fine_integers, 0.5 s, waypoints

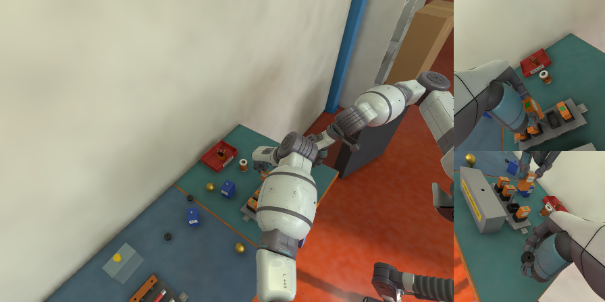R 593 -258 70, -1 0 -100, 94 34 0, 21, tips 21 36 153, 33 79 154, 8 77 154. L 729 -96 150, 0 0 -100, -97 22 0, 15, tips 23 -34 153, 23 -83 154, 9 -56 78. Base. Camera 555 453 923, 35 -57 -74, -90 -42 -10
59343,-25812,6989,-17999,-25658,9,2103,2149,3634,15314,3347,7881,15426,842,7674,15444,72901,-9563,14961,-19568,24566,52,1508,2317,-3392,15284,2280,-8281,15436,883,-5599,7835,0,0,0

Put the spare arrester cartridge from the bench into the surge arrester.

59424,-25767,7127,-18008,-25672,-10,561,2352,5734,14710,3232,6561,14999,816,6877,15143,72331,-10589,9477,-19174,24867,3,0,3009,-8126,13160,3300,-3494,13150,886,-5602,7825,2,-8,-4
